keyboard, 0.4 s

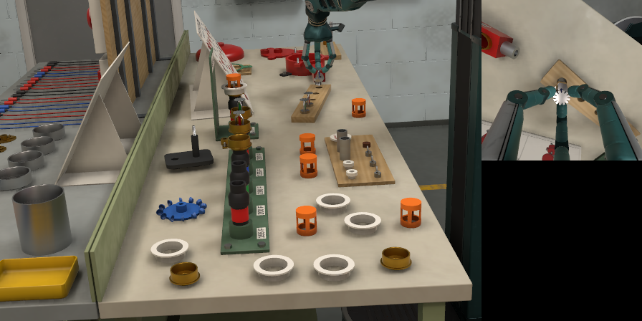R 217 584 2363, 0 100 0, -4 0 -100, 24, tips 0 -20 152, 18 10 152, -17 10 152. Base. Camera 668, -2 35 94, 100 7 0

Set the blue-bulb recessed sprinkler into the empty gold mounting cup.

> a11 r32 s53 q9 x16 thumb 0 1 -1 index -1 -1 -1 middle 2 0 -1
